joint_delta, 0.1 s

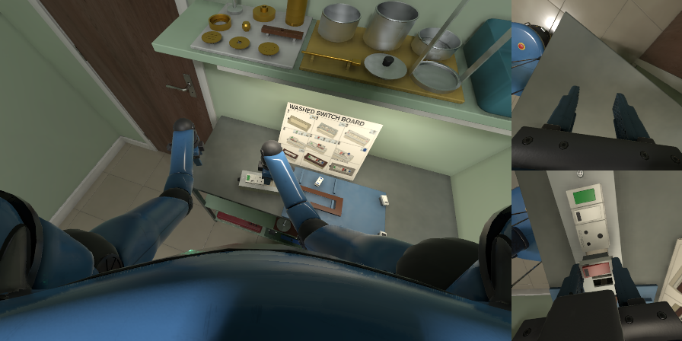R joints -22 14 81 0 -96 -59, 491 -47 938, 0 0 -100, 99 -16 0, 44. L joints 8 26 65 0 -91 -90, 585 288 942, 0 0 -100, 99 15 0, 50. Torso joints 845. Base. Camera 95 1 1752, 47 1 -88, 2 -100 0

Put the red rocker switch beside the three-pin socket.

R501502489500509500486 L500500499500500500500 B500500500
